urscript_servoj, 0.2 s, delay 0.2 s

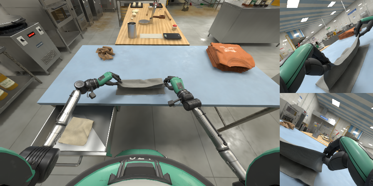R joints -3 26 -11 107 26 -10 5, 543 -174 876, 67 30 -68, 69 11 72, 0, tips 16 44 122, 21 57 125, 4 55 124, -13 53 122, -28 55 109. L joints 16 24 -8 86 99 -52 -66, 545 133 882, 30 -63 -72, -53 52 -67, 0, tips 14 -41 125, 20 -52 126, 3 -49 127, -13 -47 122, -27 -49 109. Torso joints 287. Base. Head 0 48. Camera 113 0 1334, 61 0 -80, 0 -100 0
servoj([-0.0462, 0.4560, -0.1988, 1.8680, 0.4612, -0.1734, 0.0815]) # right
rq_move(255) # right
set_thumb([0.016, 0.044, 0.122]) # right
set_index([0.021, 0.057, 0.125]) # right
set_middle([0.004, 0.055, 0.124]) # right
set_ring([-0.013, 0.053, 0.122]) # right
set_little([-0.028, 0.055, 0.109]) # right
servoj([0.2758, 0.4241, -0.1357, 1.5065, 1.7324, -0.9016, -1.1517]) # left
rq_move(255) # left
set_thumb([0.014, -0.041, 0.125]) # left
set_index([0.020, -0.052, 0.126]) # left
set_middle([0.003, -0.049, 0.127]) # left
set_ring([-0.013, -0.047, 0.122]) # left
set_little([-0.027, -0.049, 0.109]) # left
set_torso([0.287])
set_base([0.000, 0.000, 0.0000])
set_head([-0.0004, 0.8378])

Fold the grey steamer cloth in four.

servoj([-0.0455, 0.4565, -0.1998, 1.8662, 0.4613, -0.1726, 0.0817]) # right
set_thumb([0.017, 0.053, 0.119]) # right
set_index([0.020, 0.050, 0.122]) # right
set_middle([0.005, 0.053, 0.123]) # right
set_little([-0.027, 0.055, 0.109]) # right
servoj([0.2741, 0.4242, -0.1354, 1.5070, 1.7326, -0.9020, -1.1530]) # left
set_thumb([0.017, -0.061, 0.117]) # left
set_index([0.019, -0.038, 0.121]) # left
set_middle([0.004, -0.043, 0.123]) # left
set_ring([-0.013, -0.048, 0.122]) # left
set_base([0.000, 0.000, -0.0001])
